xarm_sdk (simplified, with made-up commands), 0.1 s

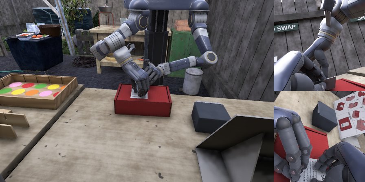R 497 -325 94, -1 1 -100, 71 70 0, 20, tips 15 29 124, 21 64 125, 4 64 125, -13 65 121, -27 68 109. L 440 -307 109, 41 -79 -46, -56 19 -81, 0, tips 15 -40 123, 21 -52 125, 4 -51 125, -12 -47 121, -27 -49 109. Base. Camera 1088 -517 445, -83 25 -49, 28 96 2
right.set_servo_cartesian([496.5, -325.5, 93.8, -179.8, -1.0, 134.6])
right.set_gripper_position(180)
right.move_thumb(15.1, 29.0, 124.3)
right.move_index(20.6, 64.3, 125.1)
right.move_middle(3.8, 64.4, 125.4)
right.move_ring(-12.7, 65.1, 121.4)
right.move_little(-27.3, 67.6, 109.3)
left.set_servo_cartesian([439.6, -306.9, 109.4, -119.8, -21.4, -140.9])
left.set_gripper_position(0)
left.move_thumb(14.9, -40.1, 123.4)
left.move_index(21.4, -51.9, 125.2)
left.move_middle(4.4, -50.7, 125.2)
left.move_ring(-12.1, -47.1, 121.1)
left.move_little(-27.1, -49.0, 109.2)
base.move(0.0, 0.0, 0.0)

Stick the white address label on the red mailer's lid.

right.set_servo_cartesian([496.2, -325.5, 86.9, -180.0, -1.1, 134.6])
right.set_gripper_position(186)
right.move_thumb(14.8, 28.5, 124.7)
right.move_middle(3.8, 64.0, 124.8)
right.move_little(-27.2, 68.3, 109.3)
left.set_servo_cartesian([438.6, -306.7, 112.0, -119.6, -21.4, -141.1])
left.move_thumb(16.0, -47.3, 121.3)
left.move_index(20.4, -46.0, 123.2)
left.move_middle(4.5, -49.1, 124.7)
left.move_ring(-12.1, -47.1, 121.2)
base.move(0.0, -0.1, 0.0)
